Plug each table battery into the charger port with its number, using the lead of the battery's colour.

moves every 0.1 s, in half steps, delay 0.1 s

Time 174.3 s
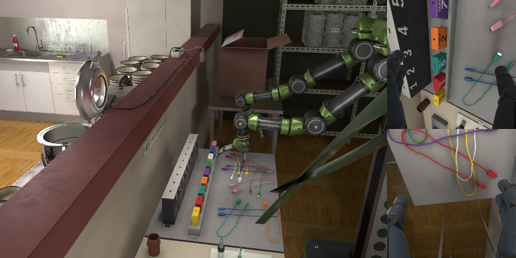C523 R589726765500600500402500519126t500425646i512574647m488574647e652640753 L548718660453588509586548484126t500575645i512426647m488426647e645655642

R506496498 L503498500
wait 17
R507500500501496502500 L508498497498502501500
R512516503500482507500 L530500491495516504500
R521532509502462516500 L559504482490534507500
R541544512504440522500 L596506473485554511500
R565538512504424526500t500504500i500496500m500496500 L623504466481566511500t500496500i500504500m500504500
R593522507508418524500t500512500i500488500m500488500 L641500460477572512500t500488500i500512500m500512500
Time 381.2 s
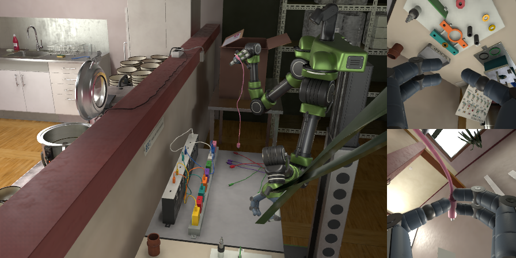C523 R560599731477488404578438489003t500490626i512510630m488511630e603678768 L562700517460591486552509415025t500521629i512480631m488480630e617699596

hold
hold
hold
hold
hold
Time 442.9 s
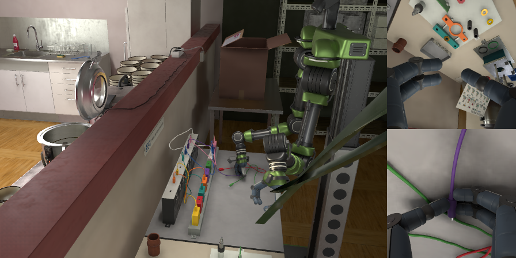C523 R571773717499600503474497596004t500490626i512510630m488511630e648690725 L562688517460591486552509415025t500521629i512480631m488480630e617686596

R489438495492500520500
R467400489486500542500
R449378480482500560500
R431370473479500570500
R421368468478502572500
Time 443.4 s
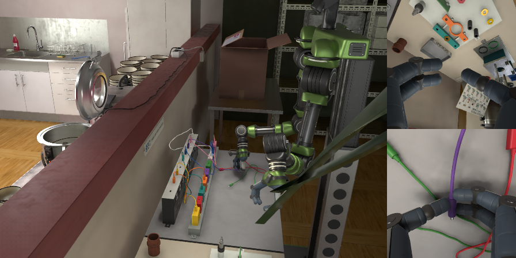C523 R565758715476597495474498597003t500490626i512510630m488511631e660689724 L562687517460591486552509415025t500521629i512480631m488480630e617686596

R415370467478502572500
R413372469480502571500
R415370470480502571500
R417370471480502568500
R421368473480502568500
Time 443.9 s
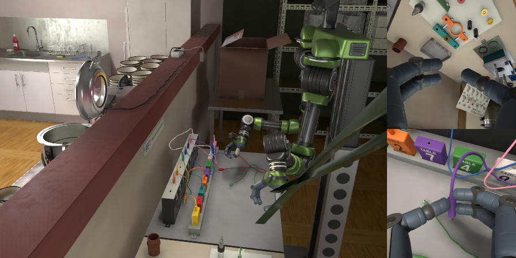C523 R548734708436575484476499597003t500490626i512510630m488511631e665689723 L562688517461591486552509415025t500521629i512480631m488480630e617686596

R423366472480502568500
R427366474481504570500
R429366473481506570500
R426372469482506574500
R425394465483508579500
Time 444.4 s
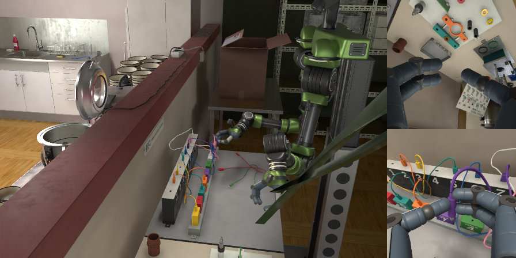C523 R531706702409535479478501597003t500490626i512510630m488511631e664689724 L562687517460591486552509415025t500521629i512480631m488480630e617686596

R435468461487508568500
R449550460496510552500
R470618465501508532500
R489648471506508518500
R504658478509506509500
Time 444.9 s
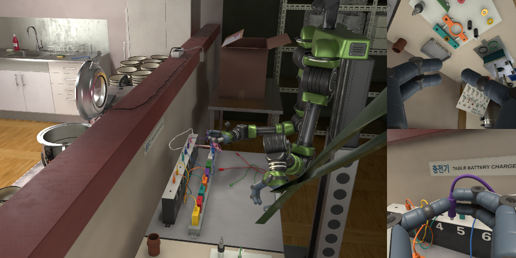C523 R517701694402492483483499599003t500490626i512510630m488511631e654690726 L562688517461591486552509415025t500521629i512480631m488480630e617686596

R513658481510508507500
R514640485510510507500
R512616489509510506500
R508574494508508504500
hold
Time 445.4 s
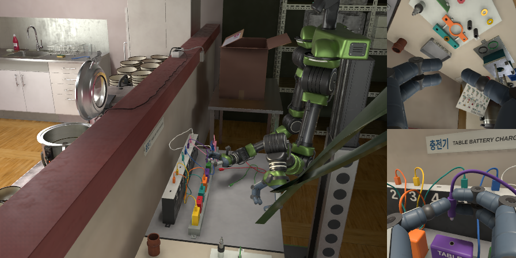C523 R518733690402486489490492599003t500490626i512510630m488511631e640689724 L562687517460591486552509415025t500521629i512480631m488480630e617686596

hold
hold
hold
hold
R504512502497500500500
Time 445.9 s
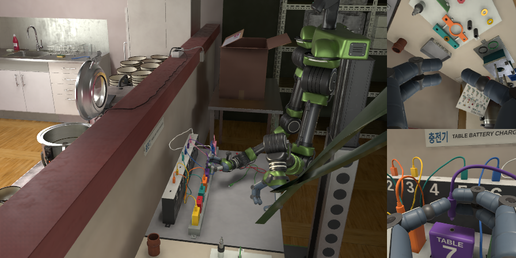C523 R519736690402486490491490599003t500490626i512510630m488511631e639689724 L562687517460591486552509415025t500521629i512480631m488480630e617686596

R505524504496500498500
R502528503
R500522503
R498514501
R497510500
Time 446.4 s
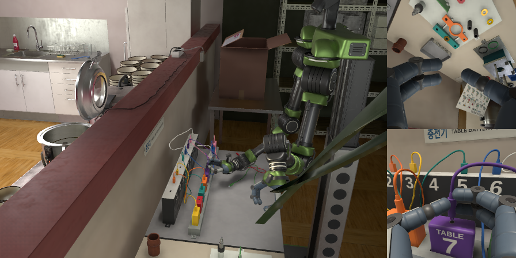C523 R519740690401486490491492599003t500490626i512510630m488511631e636689723 L562688517461591486552509415025t500521629i512480631m488480630e617686596

R500510500
R501512502
hold
hold
hold
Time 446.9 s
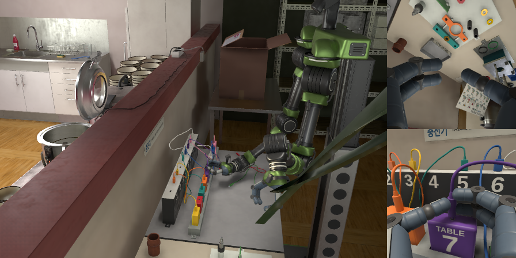C523 R518742690401486490491492599003t500490626i512510630m488511631e633688723 L562687517460591486552509415025t500521629i512480631m488480630e617686596

hold
R503508500
R503514500
R504518502
R504524502499500498500
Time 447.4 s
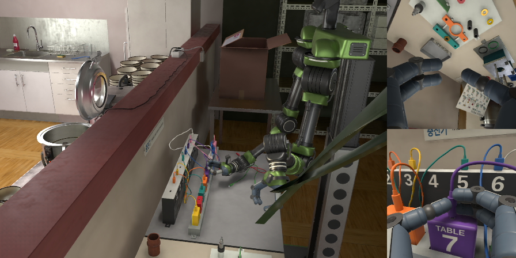C523 R518743690402486490491492599002t500492625i512510630m488511631e631688722 L562688517460591486552509415025t500521629i512480631m488480630e617686596

R504526502499500496500
R504526502
R504522502501500494500
R507520503
R507514503
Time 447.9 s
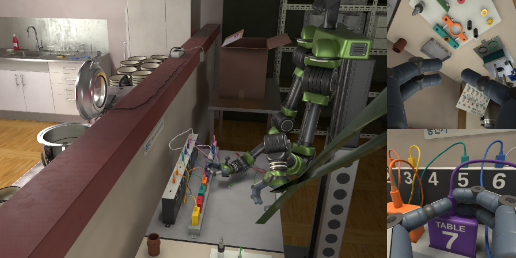C523 R518744690402486490491492599002t500492625i512510630m488511631e628687722 L562687517460591486552509415025t500521629i512480631m488480630e617686596

R505506504
R504504502
R504502502
R504502502
hold
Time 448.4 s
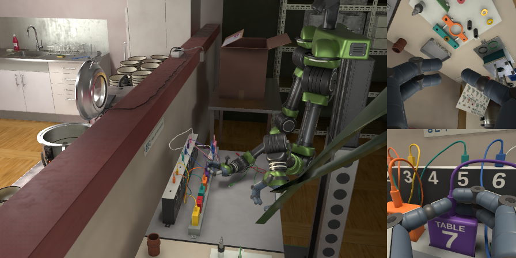C523 R518744690401488490491492599002t500492625i512510630m488511631e631688722 L562688517460591486552509415025t500521629i512480631m488480630e617686596

hold
R503500500t500509495i500490494m500488493
R503500500499500498500t500505498i500495496m500493495
R518496502500498490500t500495502i500504499m500502498
R535490504502498479500t500488504i500510500m500508499
R559484507504500468500t500486504i500511501m500509500
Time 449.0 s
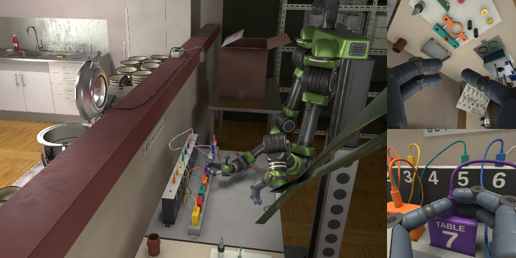C523 R518744690401490490490493599003t500491626i512511630m488512631e633688723 L562688517461591486552509415025t500521629i512480631m488480630e617686596

R573476509505500459500t500490502
R584472511505500455500i500503500m500504500
R584470514505500452500t500499500i500501500m500501500
R578472513503502453500
R568476513504502458500
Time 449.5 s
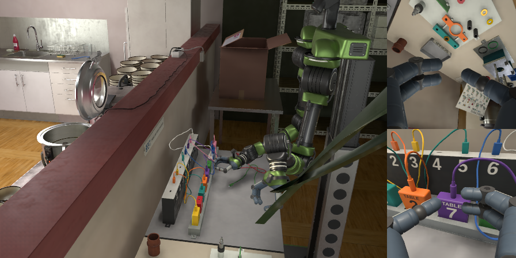C523 R534740691403521489487493599026t500478629i512520631m488521631e664689728 L562687517460591486552509415025t500521629i512480631m488480630e617686596

R549484509503502470500
hold
hold
hold
hold
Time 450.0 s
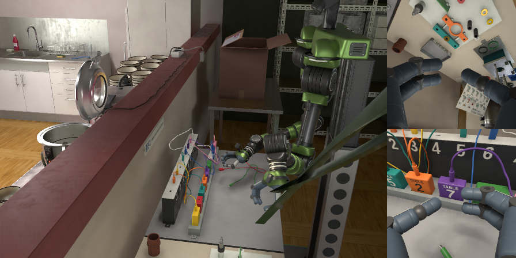C523 R541738692408537490487493599026t500478629i512521631m488520631e671687729 L562687517460591486552509415025t500521629i512480631m488480630e617686596

hold
R500472503501500494500
R496442505501500487500
R487406512502498479500
R476390522502498472500
R460386534502500469500
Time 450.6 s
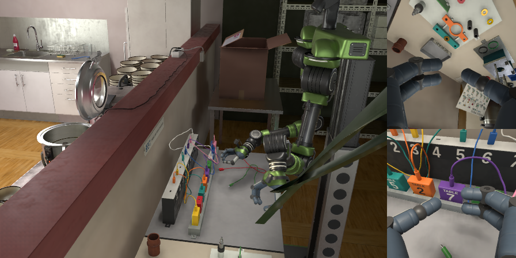C523 R540731692410542490486493599026t500478629i512521631m488520631e672687729 L562687517460591486552509415025t500521629i512480631m488480630e617686596

R445394547503500466500
R430408557503500466500
R419422566504500468500
R410438570504500468500
R403452574504500468500
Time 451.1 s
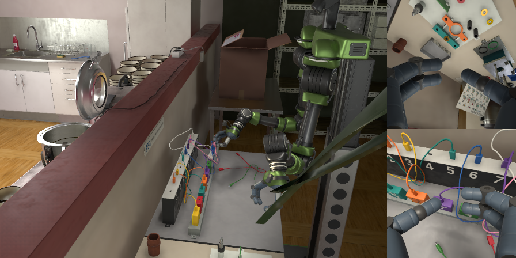C523 R529711701422561490483495599026t500478629i512521631m488520631e655690725 L562688517460591486552509415025t500521629i512480631m488480630e617686596

R399466575503500466500
R396478575503500466500
R392492573504500468500
R391502571504500468500
R391514568504500468500
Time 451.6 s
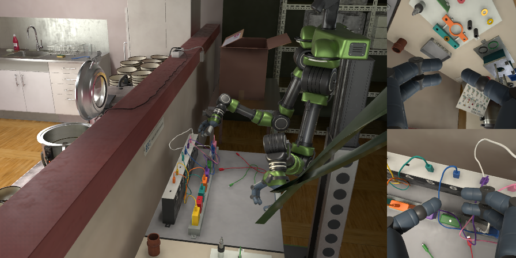C523 R506705718440579491482497598026t500478629i512521631m488520631e616683730 L562688517460591486552509415025t500521629i512480631m488480630e617686596

R391524564502498469500
R393536557502498469500
R397544549503498470500
R417544535503500473500
R439540524502500479500
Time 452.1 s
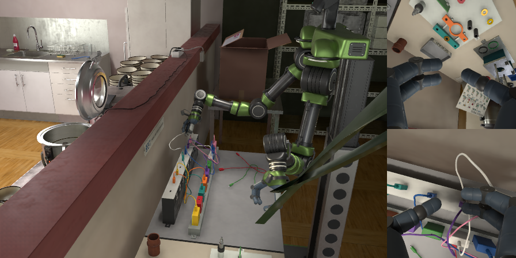C523 R486711729457590492481500598026t500478629i512521631m488520631e591669736 L562687517460591486552509415025t500521629i512480631m488480630e617686596

R467528512
hold
hold
hold
hold
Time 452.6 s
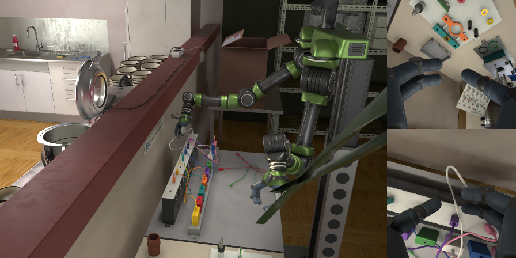C523 R477716732466594493481501598026t500478629i512521631m488520631e578655738 L562688517460591486552509415025t500521629i512480631m488480630e617686596

hold
hold
hold
hold
R506498501
